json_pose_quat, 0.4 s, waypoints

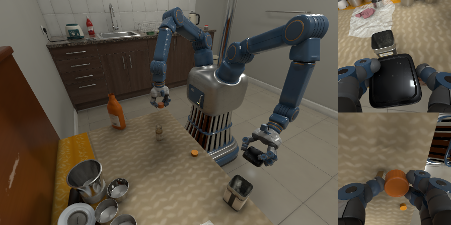R 486 62 195, 0 0 -100, -100 0 0, 29, tips 0 -26 115, 15 26 117, -15 26 117. L 287 573 170, 78 14 -61, 9 -99 -11, 64, tips 0 45 116, 15 -31 115, -16 -51 117. Camera 802 795 681, -37 -73 -57, -89 46 -1
{"right": {"position": [0.486, 0.062, 0.195], "rotation": [0.001, -0.709, 0.705, 0.001], "gripper": 0.029, "thumb": [0.000, -0.026, 0.115], "index": [0.015, 0.026, 0.117], "middle": [-0.015, 0.026, 0.117]}, "left": {"position": [0.287, 0.573, 0.170], "rotation": [0.071, -0.897, -0.014, -0.436], "gripper": 0.064, "thumb": [0.000, 0.045, 0.116], "index": [0.015, -0.031, 0.115], "middle": [-0.016, -0.051, 0.117]}}

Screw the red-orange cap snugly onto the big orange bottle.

{"right": {"position": [0.556, 0.002, 0.265], "rotation": [0.002, -0.721, 0.693, 0.002], "gripper": 0.015, "thumb": [0.000, -0.018, 0.111], "index": [0.014, 0.018, 0.114], "middle": [-0.015, 0.018, 0.114]}, "left": {"position": [0.275, 0.599, 0.188], "rotation": [0.078, -0.897, -0.028, -0.434], "gripper": 0.049, "thumb": [0.000, 0.030, 0.113], "middle": [-0.013, -0.028, 0.114]}}
